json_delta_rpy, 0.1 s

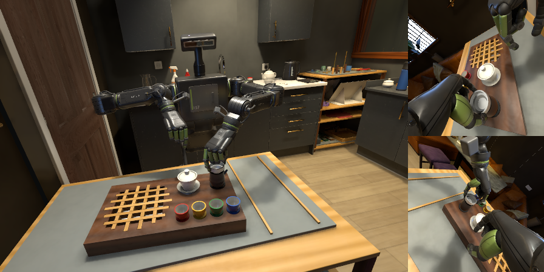R 434 -169 193, 0 1 -100, 94 35 0, 18, tips 15 24 124, 15 70 126, 6 43 74, -10 40 66, -22 40 59. L 573 -60 152, 0 0 -100, -44 90 0, 35, tips 16 -12 124, 15 -80 125, 6 -45 62, -10 -42 56, -22 -42 51. Base. Camera 1191 -202 536, -91 15 -39, 20 98 -7

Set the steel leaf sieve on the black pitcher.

{"left": {"position": {"x": -0.7, "y": 0.3, "z": -2.0}, "grip": 0.21}}
